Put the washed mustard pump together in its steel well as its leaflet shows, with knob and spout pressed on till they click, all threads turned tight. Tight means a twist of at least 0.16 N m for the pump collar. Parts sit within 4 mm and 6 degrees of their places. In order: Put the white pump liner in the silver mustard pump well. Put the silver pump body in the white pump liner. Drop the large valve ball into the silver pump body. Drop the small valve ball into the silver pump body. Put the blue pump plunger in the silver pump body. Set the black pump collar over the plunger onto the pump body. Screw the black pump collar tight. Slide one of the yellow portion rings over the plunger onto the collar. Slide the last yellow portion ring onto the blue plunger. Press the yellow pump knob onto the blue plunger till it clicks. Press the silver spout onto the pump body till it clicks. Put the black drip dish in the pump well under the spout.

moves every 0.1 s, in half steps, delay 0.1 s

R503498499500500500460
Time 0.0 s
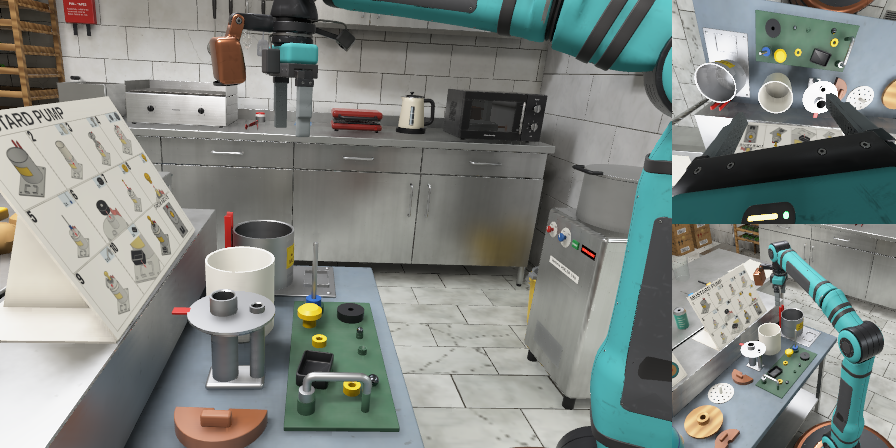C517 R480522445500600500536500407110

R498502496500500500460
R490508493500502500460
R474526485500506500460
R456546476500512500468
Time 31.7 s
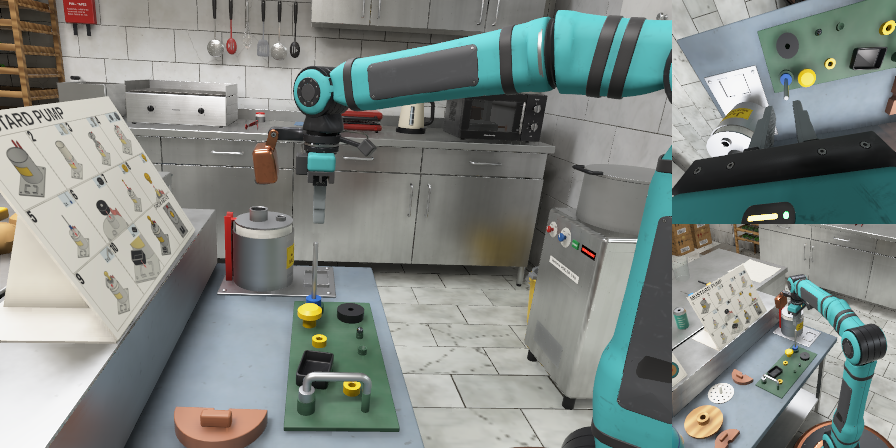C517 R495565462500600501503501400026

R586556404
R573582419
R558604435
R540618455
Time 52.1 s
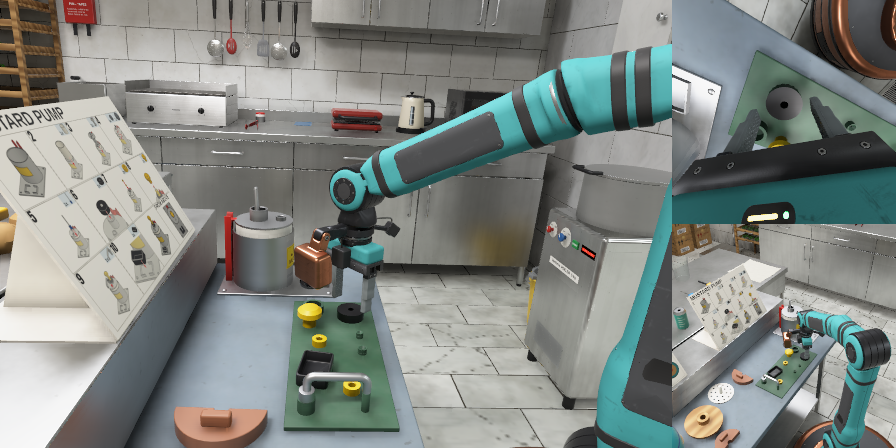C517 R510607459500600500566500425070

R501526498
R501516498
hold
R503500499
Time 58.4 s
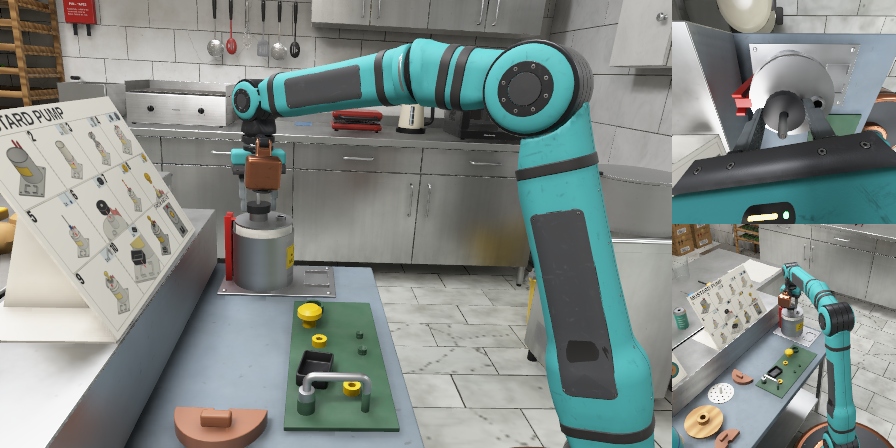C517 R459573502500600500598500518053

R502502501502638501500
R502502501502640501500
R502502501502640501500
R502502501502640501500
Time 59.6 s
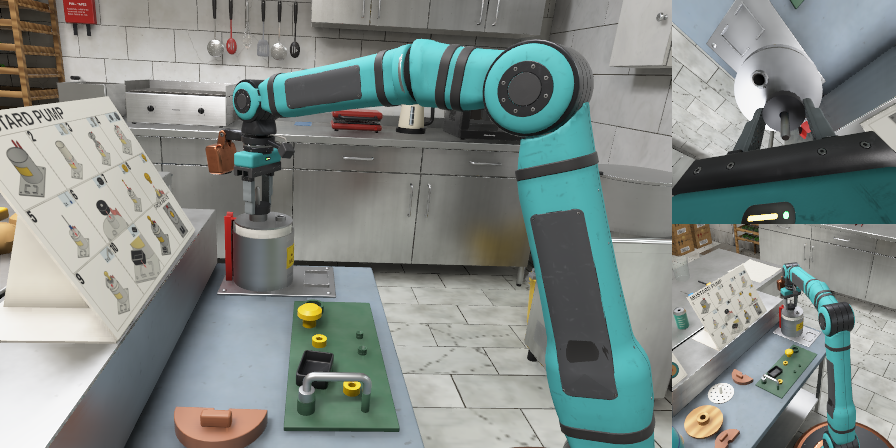C517 R459573502500600500446500416053

R503502499500640500500
R503502499500642500500
R503502499500642500500
R503502499500640500500
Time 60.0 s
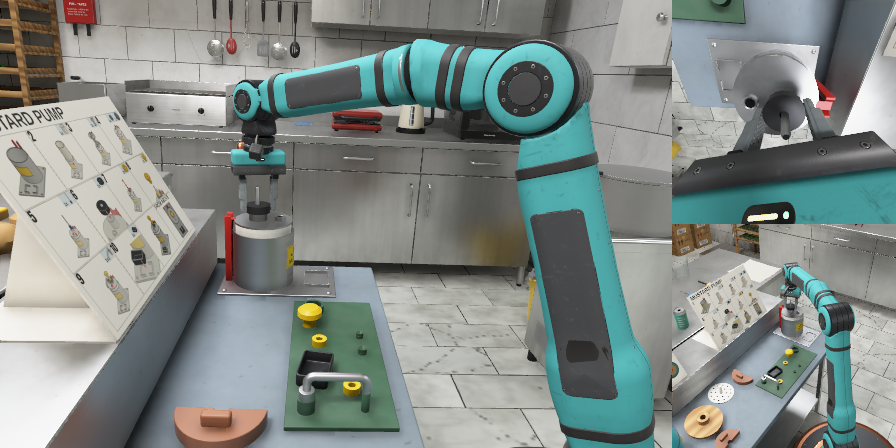C517 R459573502500600500402500479053

R503502499500640500500
R503502499500640500500
R503502499500640500500
R503502499500640500500
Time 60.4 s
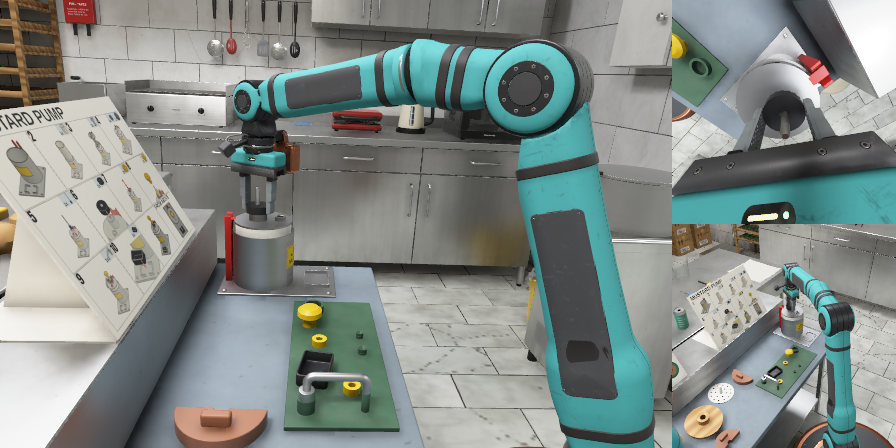C517 R459573502500600500416500555053

R503502499500640500500
R503502499500642500500
R503502499500642500500
R503502499500634500500
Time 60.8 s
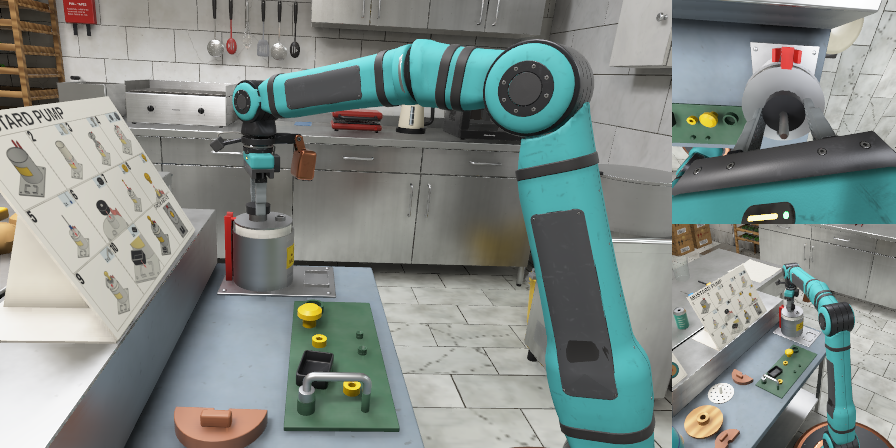C517 R459573502500600500479499598053

R503502499500596500500
R503502499500554500512
hold
hold
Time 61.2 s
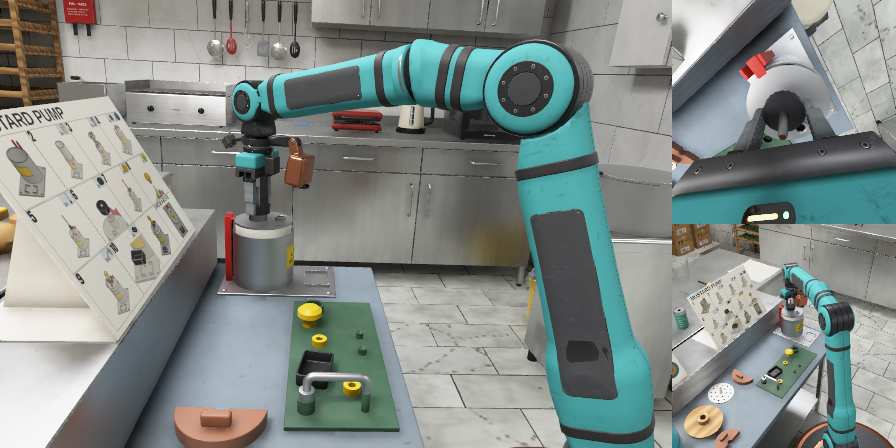C517 R459573502500600501538499593054

hold
R504496498500494500500
R503496499500456500500
R503496499500410500500
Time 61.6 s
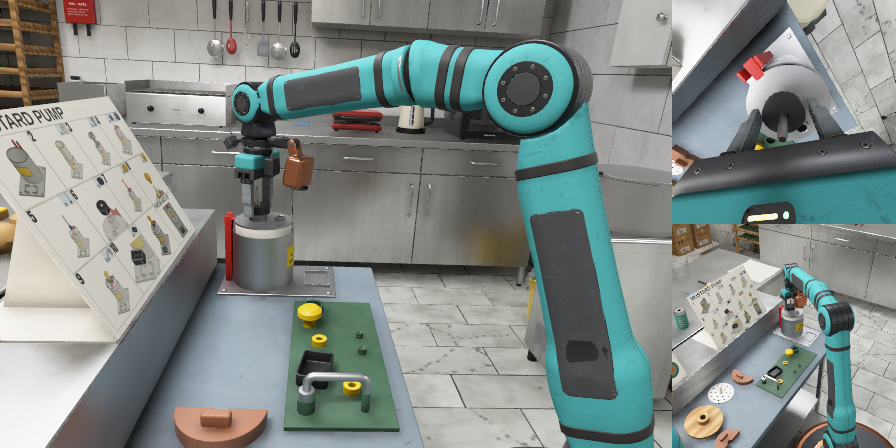C517 R459574502500600500540499592065

R503496499500376500500
R503496499500362500500
R501496498500358500500
R501498498500356500500
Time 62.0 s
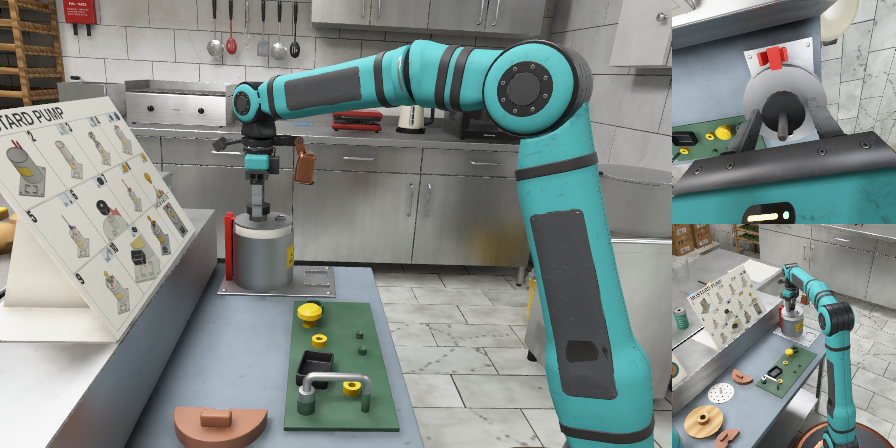C517 R459574502500600500483500599065

R501498498500354500500
R503498499500354500500
R503496499500354500500
R503496499500354500500
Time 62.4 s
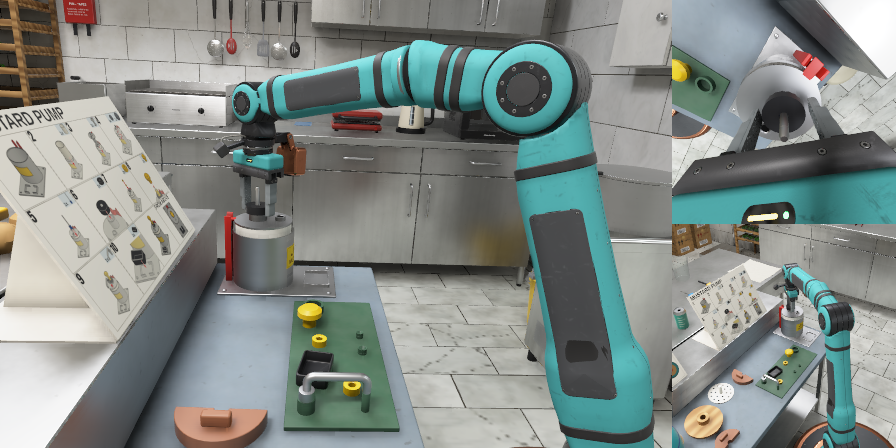C517 R459574502500600500417500555065

R503496499500356500500
R503496499500356500500
R503496499499356502500
R504498498499354502500
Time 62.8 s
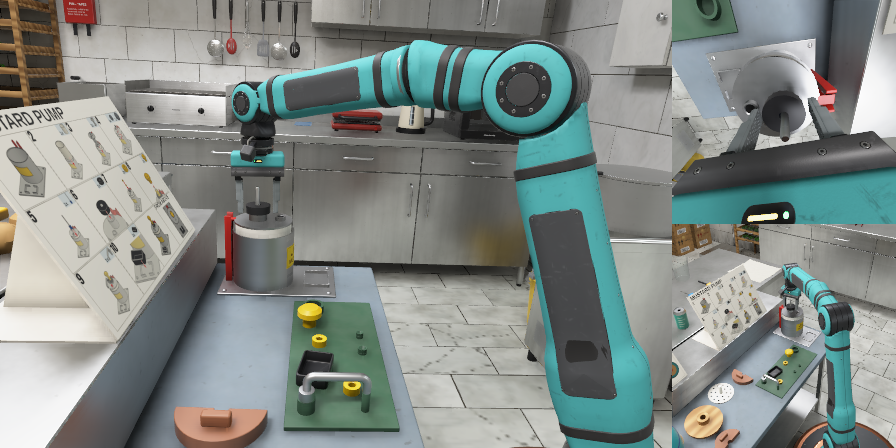C517 R459574502501600500403501477065

R504498498499354502500
R503498499502354501500
R501496498502356501500
R501496498500356500500
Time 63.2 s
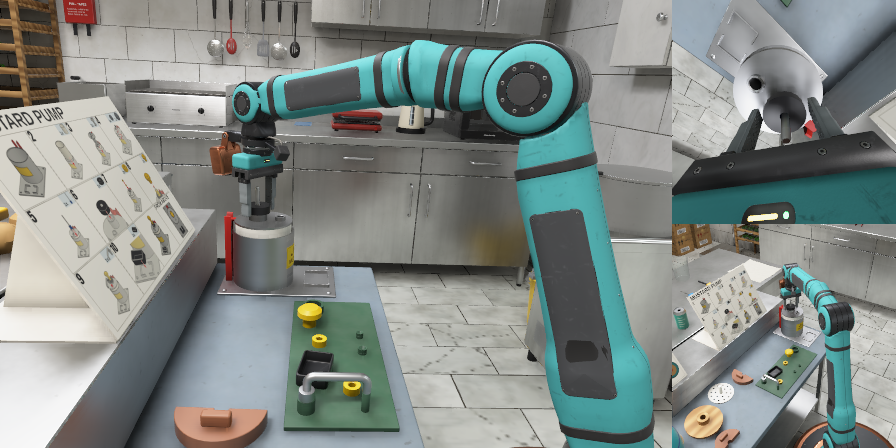C517 R459574502500600500451500413065

R503496499500354500500
R503496499500354500500
R503496499500354500500
R503496499498356499500
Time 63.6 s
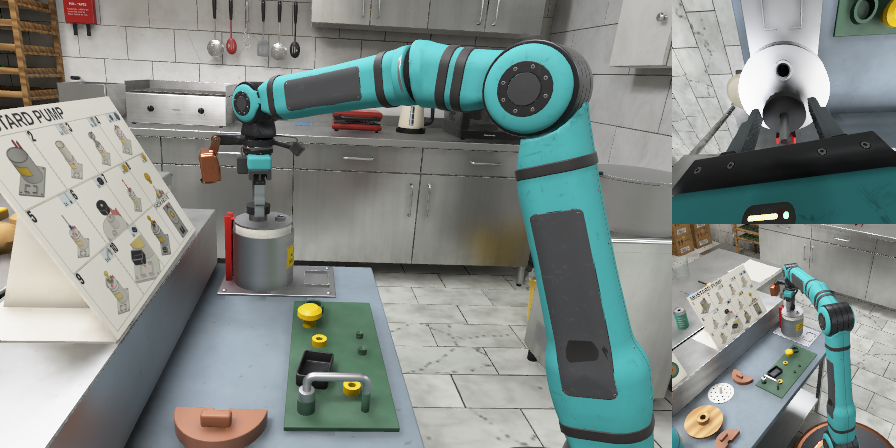C517 R459574502500600501531501405065

R503498499498356499500
R503498499498356499500
R503498499500354500500
R501496498500354500500
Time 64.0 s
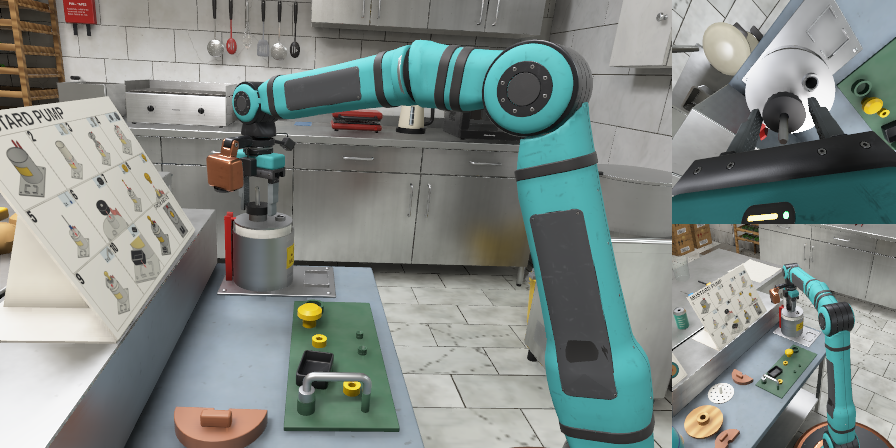C517 R459574502500600500590500457065

R501496498500354500500
R501496498500362500500
R503498499500400500500
hold
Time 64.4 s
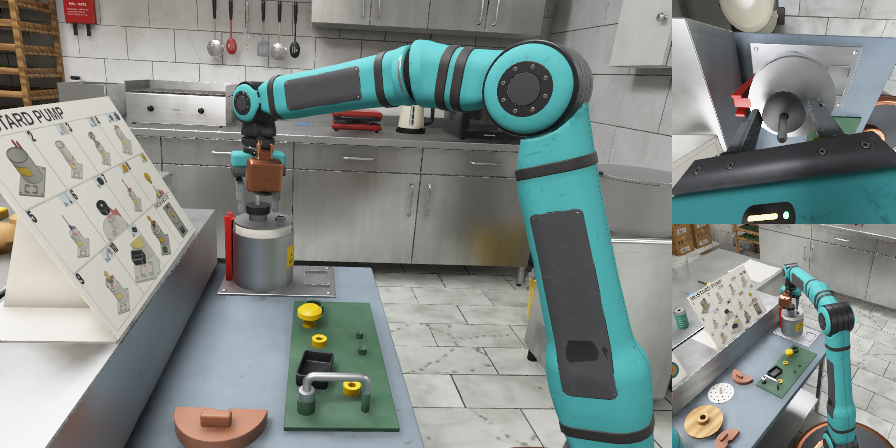C517 R459574502500600500593500537065

hold
hold
hold
hold
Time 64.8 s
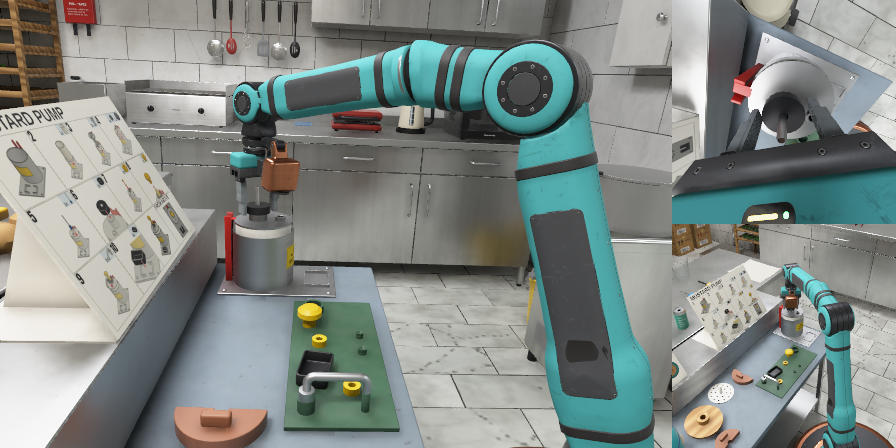C517 R459574502500600500581500558065

R501496498500500500482
hold
hold
hold
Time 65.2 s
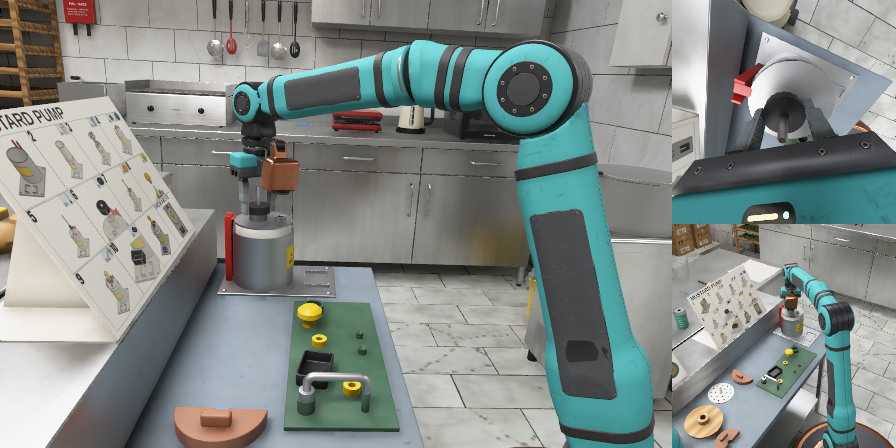C517 R459574502500600500581500558053

R503496499500524500500
R503496499500568500490
R503496499500608500500
R503496499500632500500
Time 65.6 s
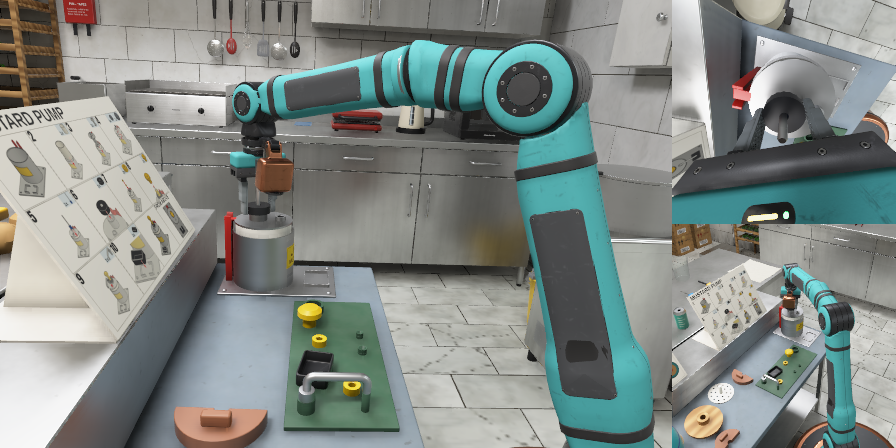C517 R459574502500600500592500540053

R503496499500642500500
R503496499500644500500
R503496499500646500500
R501498498500644500500
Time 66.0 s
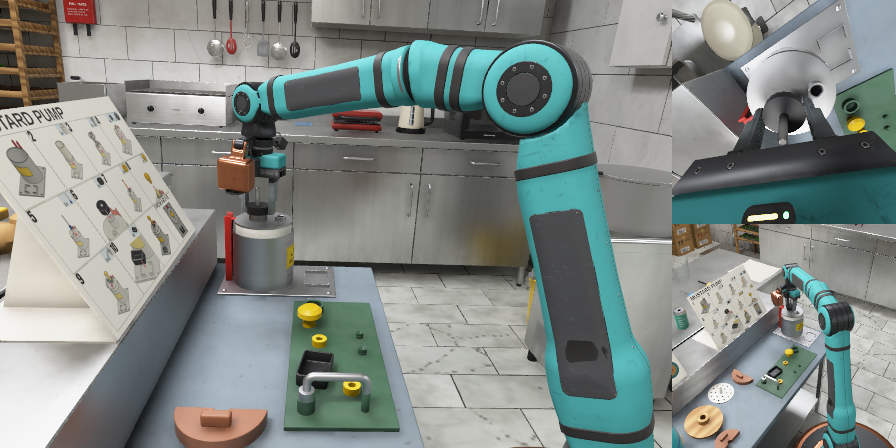C517 R459574502500600500593500463053

R501498498500646500500
R501498498502646501500
R503498499502646501500
R503496499500644500500
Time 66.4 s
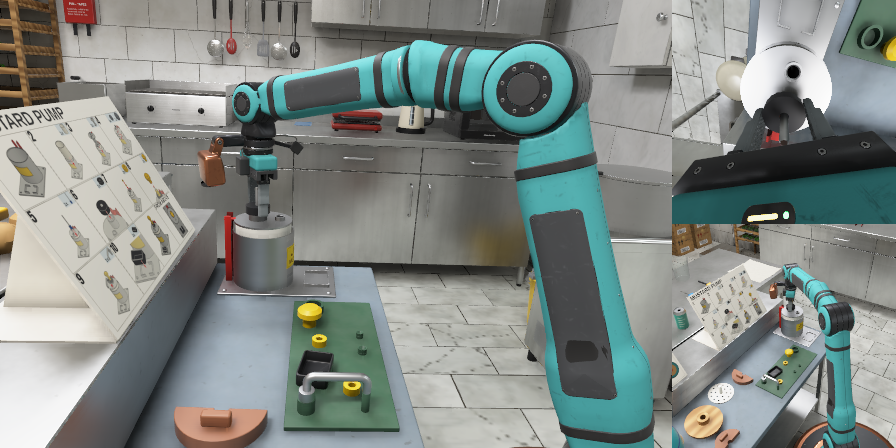C517 R459574502500600500536500407053

R503496499500644500500
R503498499500646500500
R503498499500646500500
R503498499500646500500
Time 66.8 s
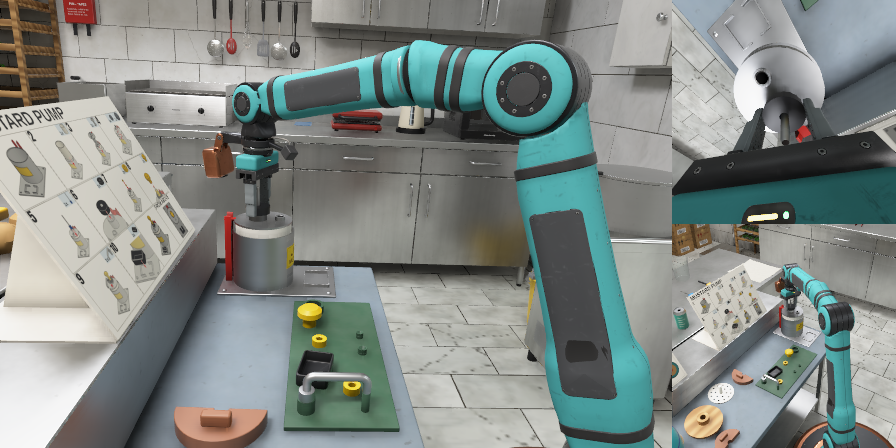C517 R459574502500600500457500410053

R503498499500644500500
R503498499500644500500
R503498499500646500500
R503498499500646500500
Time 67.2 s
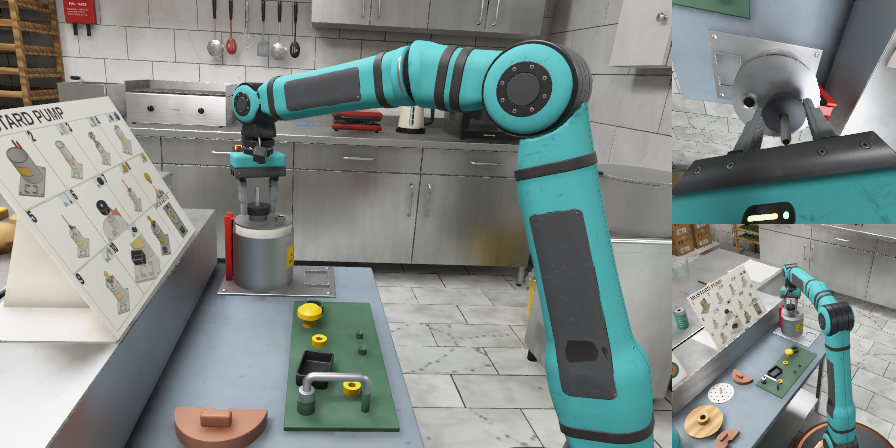C517 R459574502500600500405500470053

R503498499500646500500
R503498499500646500500
R503498499500646500500
R503498499500644500500
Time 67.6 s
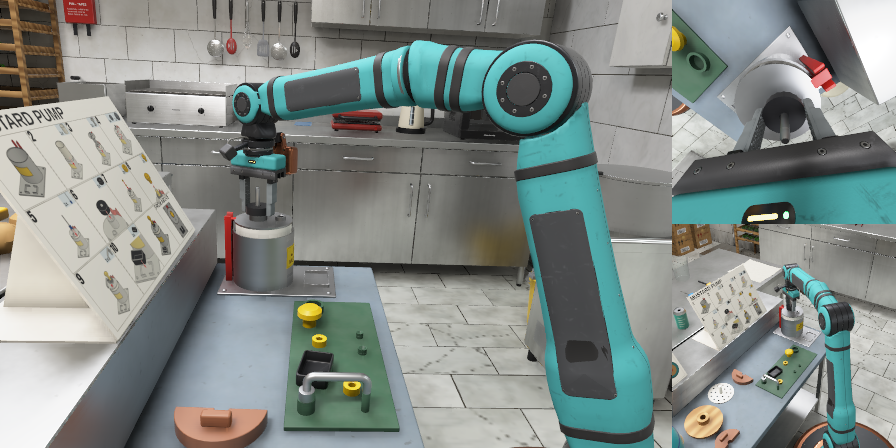C517 R459575502500600500413500550053

R503498499500644500500
R503498499500644500500
R503498499500646500500
R503498499500646500500
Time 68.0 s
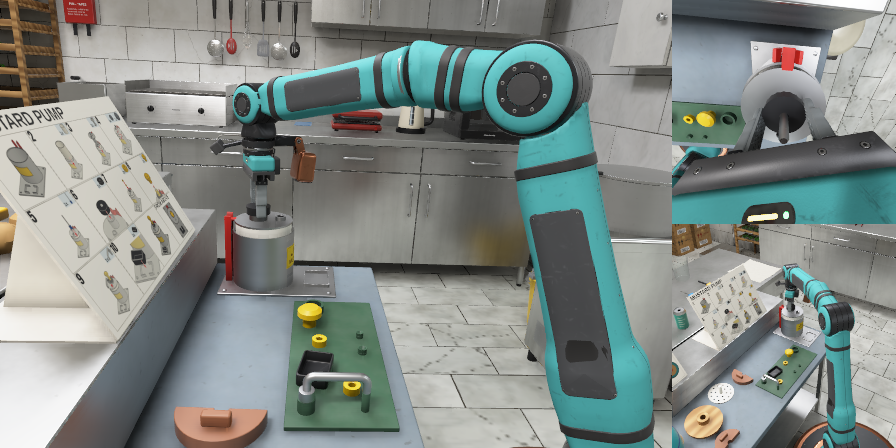C517 R459575502500600500477500597053

R504496498500622500500
R504496498500578500500
R504496498500536500512
hold
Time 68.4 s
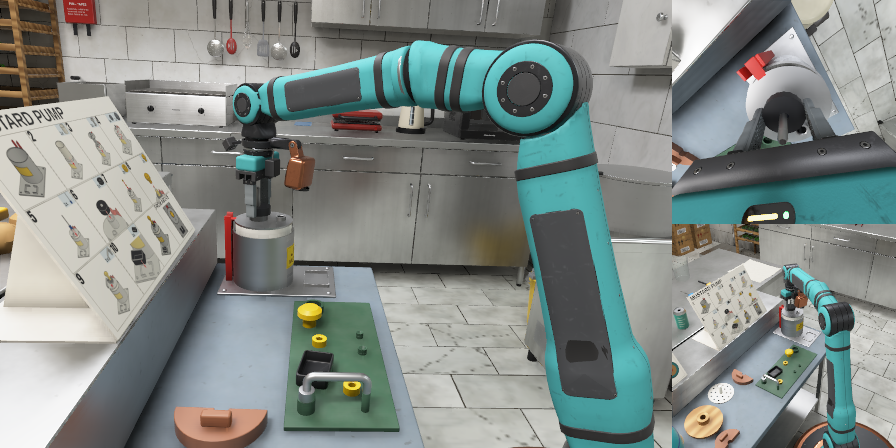C517 R459575502500600500538500592053

hold
hold
R501498498500478500500
R501498498500436500500
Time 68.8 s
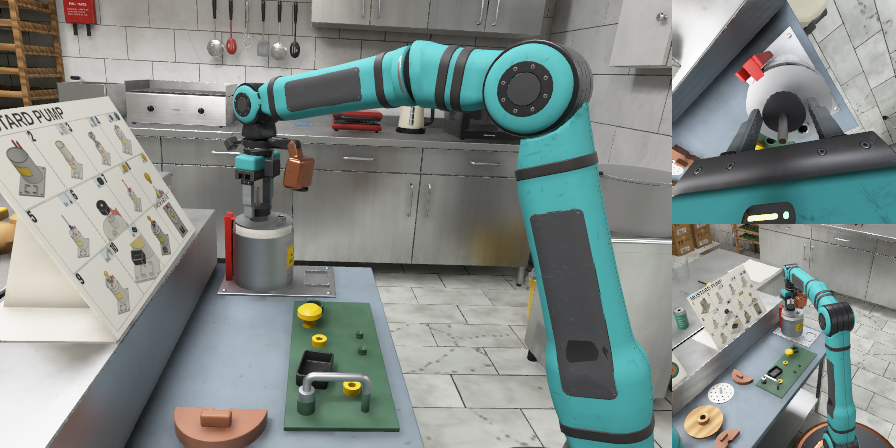C517 R459575502500600500540500591065

R501498498500398500500
R503496499500376500500
R503496499500368500500
R503496499500366500500
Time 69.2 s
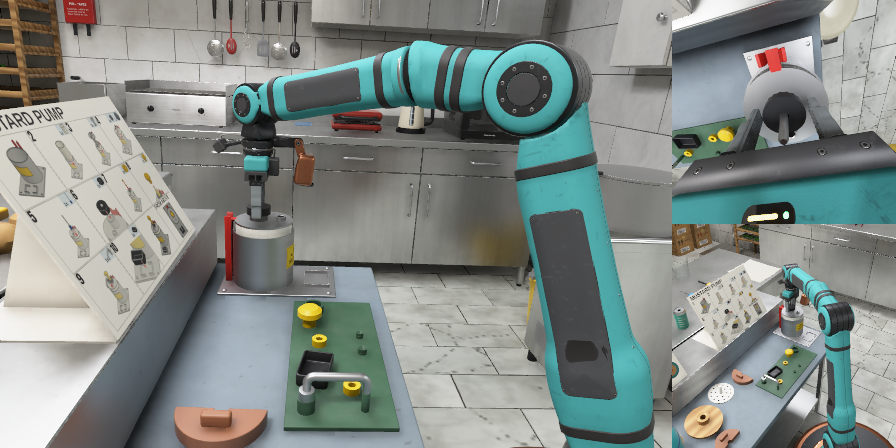C517 R459575502500600500487500599065

R503498499500364500500
R503498499502364501500
R503496499502364501500
R501496498502364501500
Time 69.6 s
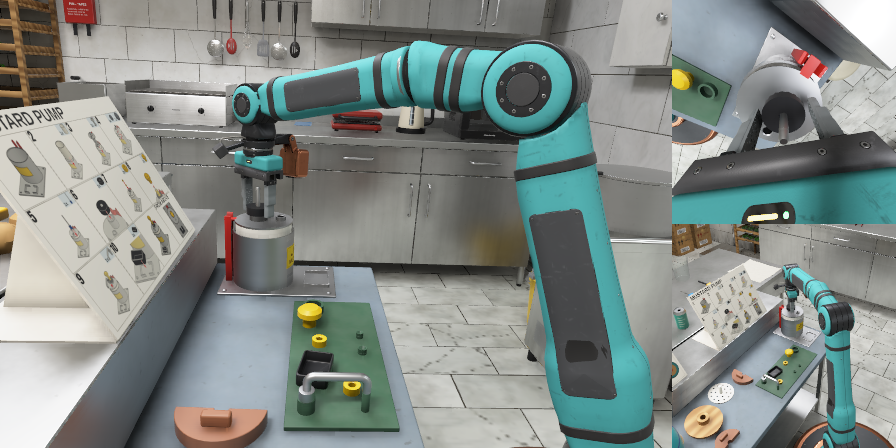C517 R459575502500600500422500562065

R501496498500388500500
R501498498500428500500
hold
hold
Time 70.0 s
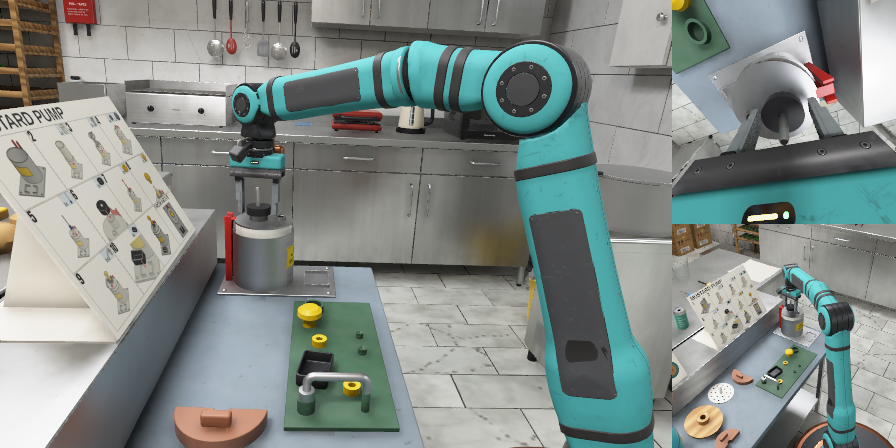C517 R459575502500600500400500510065

R503496499500498500482
hold
hold
hold
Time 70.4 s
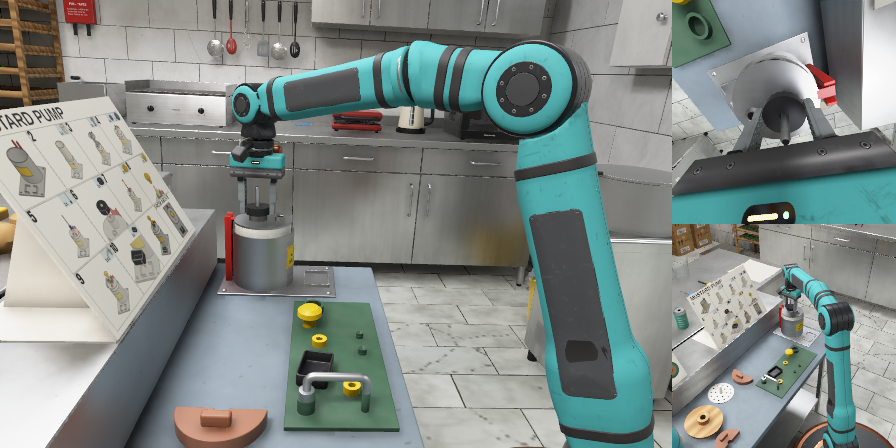C517 R459575502500600500400500507053

R503496499500524500500
R503496499500566500500
R503496499500606500490
R503498499500630500500
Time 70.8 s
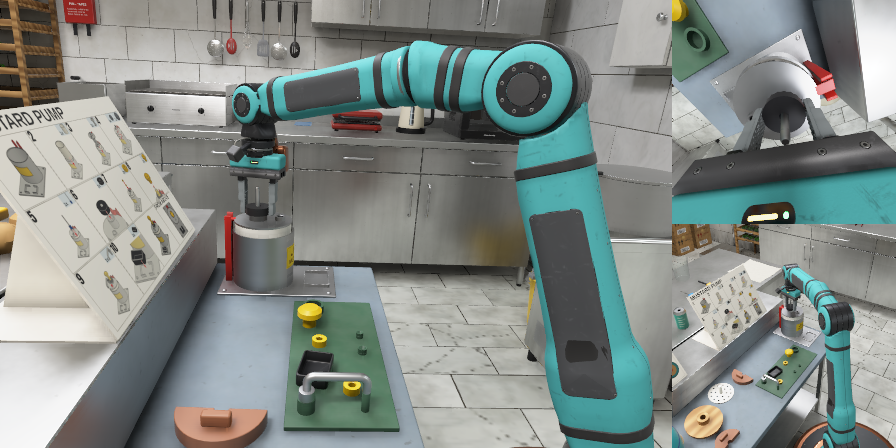C517 R459575502500600500404500527053

R504498498500626500500
R504496498500608500500
R503496499500586500500
R503496499500568500500
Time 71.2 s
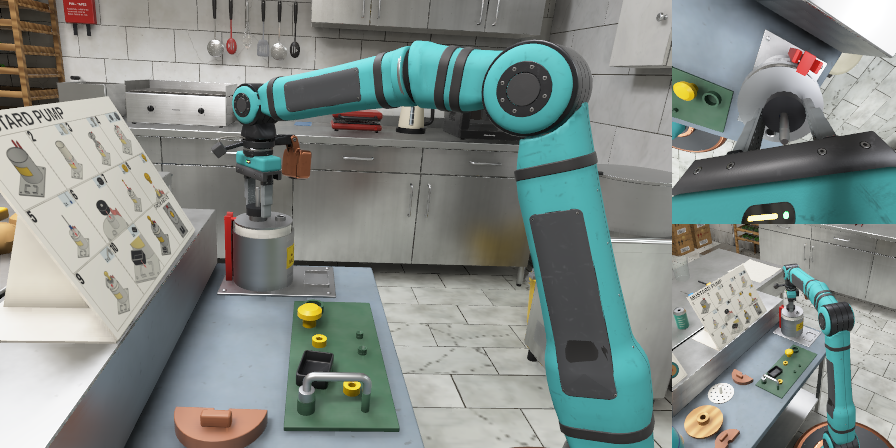C517 R459575502500600500442500581053

R503496499500554500500
R503496499500542500500
R503496499500528500500
hold
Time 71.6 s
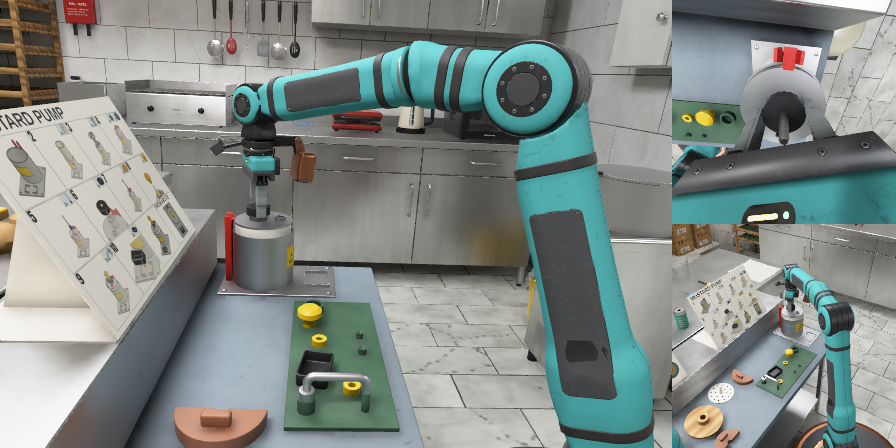C517 R459575502500600500468500595053

hold
hold
hold
R503496499500496500500
R503496499500492500500
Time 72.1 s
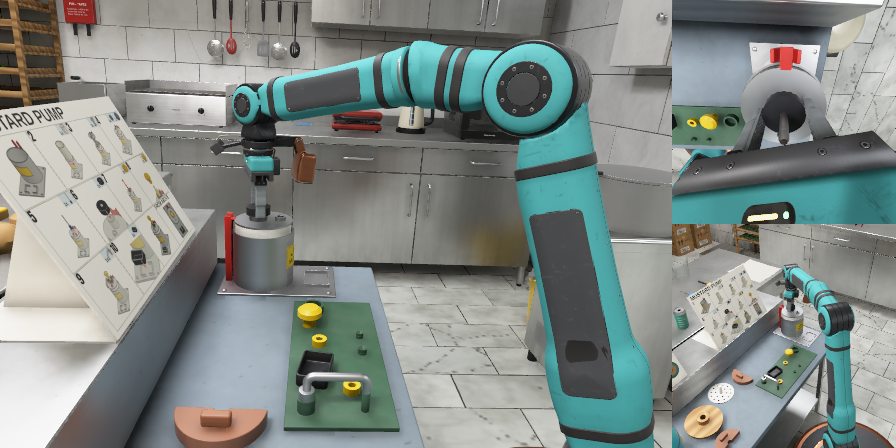C517 R459575502500600500471500596053

hold
R501496498500494500511
hold
hold
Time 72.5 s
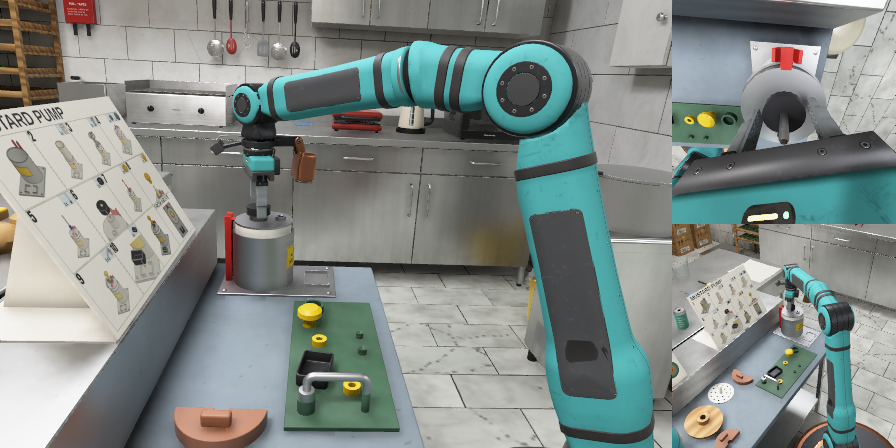C517 R459575502500600500468500595064

R503498499
R503496499
R503484499
R504466498
R505434496502496501500
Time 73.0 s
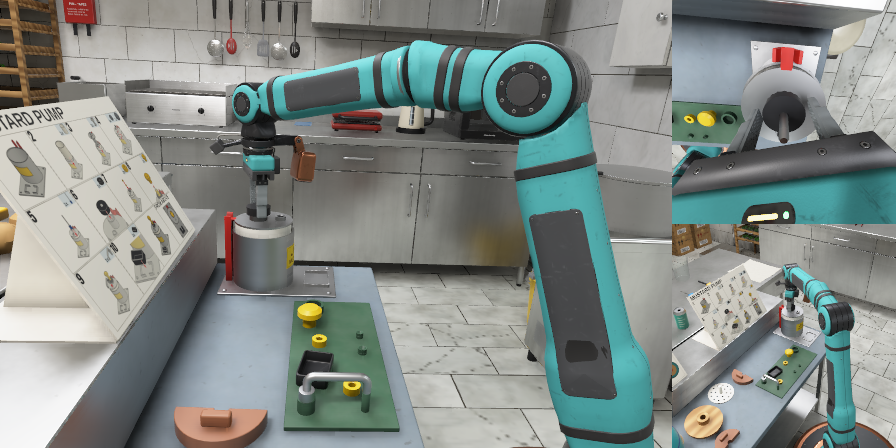C517 R459574502500600500468500595064

R507408490502488501478
R515394474500476500500
R526400455500462500500
R537432431500454500500
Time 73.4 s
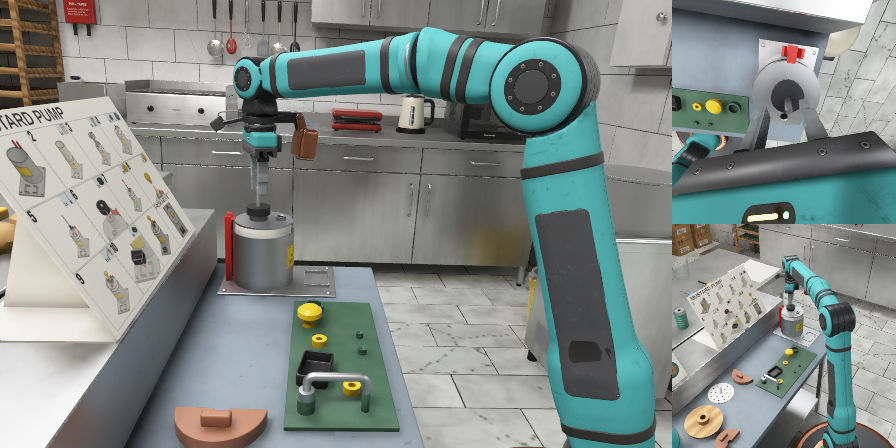C517 R460560500500600500460500592042

R547466411500450500500
R553504403500448500500
R555530400500448500500
R554546401500448500500
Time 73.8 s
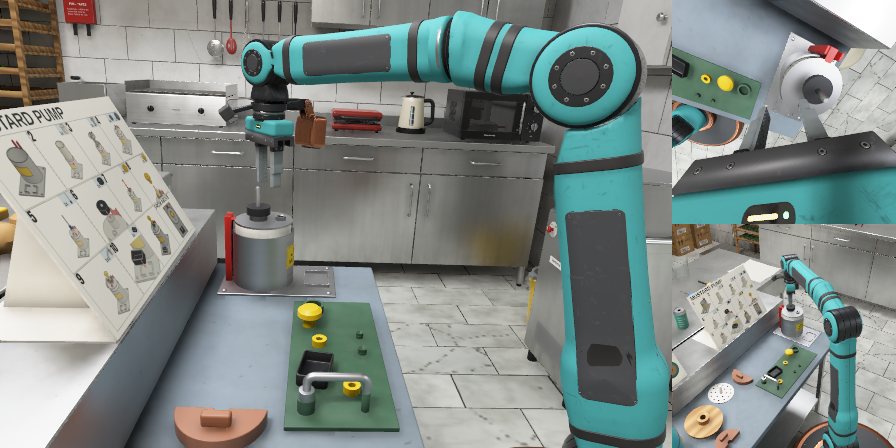C517 R467555486500600500436500577042

R553552403500450500500
R553554403500450500500
R553556403500450500500
R553556403498448499500
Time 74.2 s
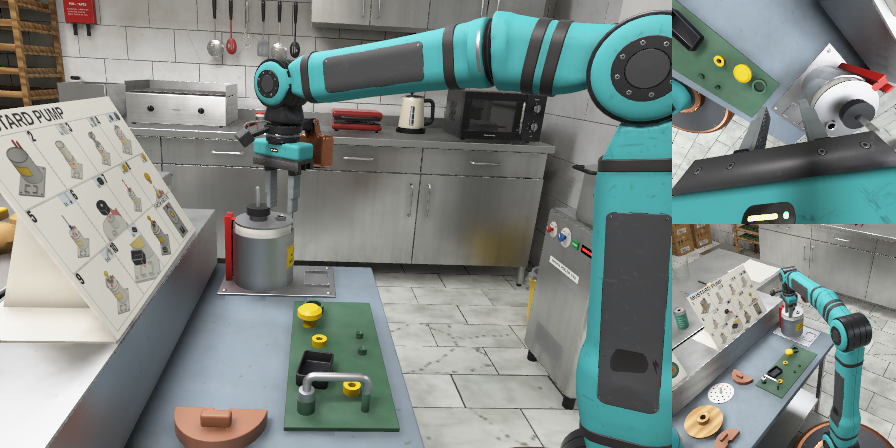C517 R476564470500600501417500555042

R552556405498448499500
R552556405499448502500
R552554405499448502500
R553554403499450502500
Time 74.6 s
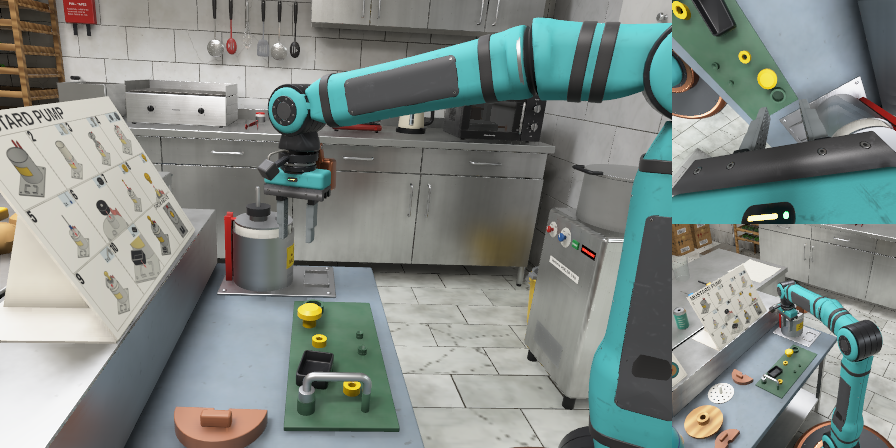C517 R484574455500600500404500529042

R552556405500450500500
R549564408500450500500
R546570417500450500500
R536584440500456500500
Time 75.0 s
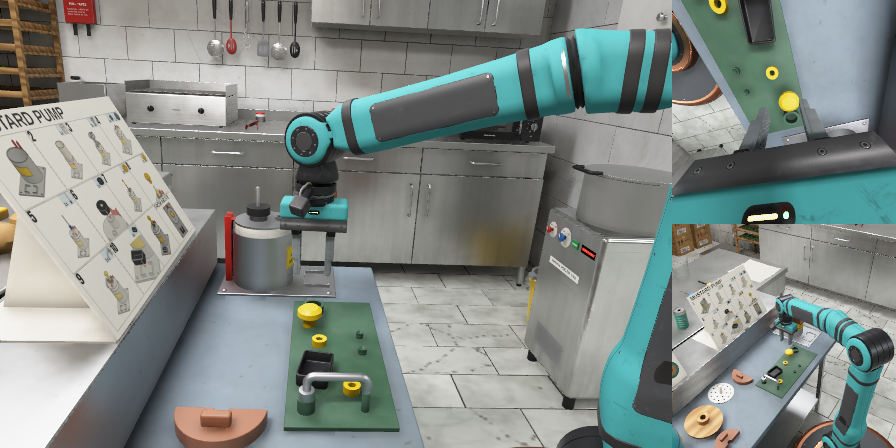C517 R492584439500600500400500500042

R521594466500464500500
R510584485
R503564495
R504536498500496500500
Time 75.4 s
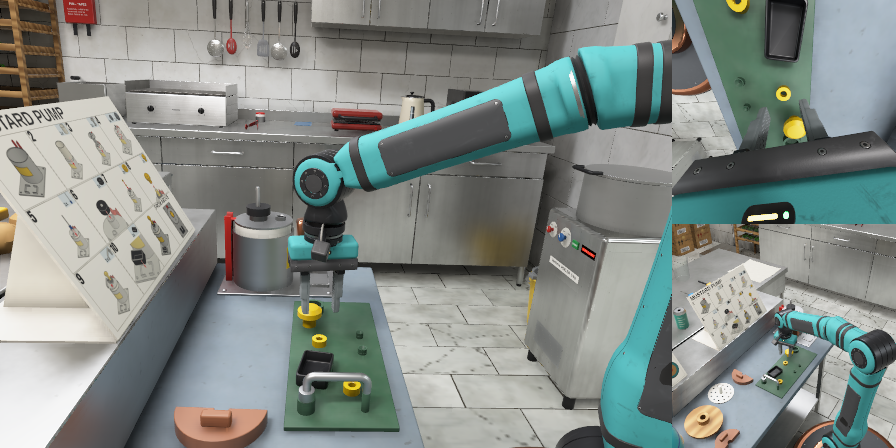C517 R495598434500600501402500481042

hold
hold
hold
hold
R501510498
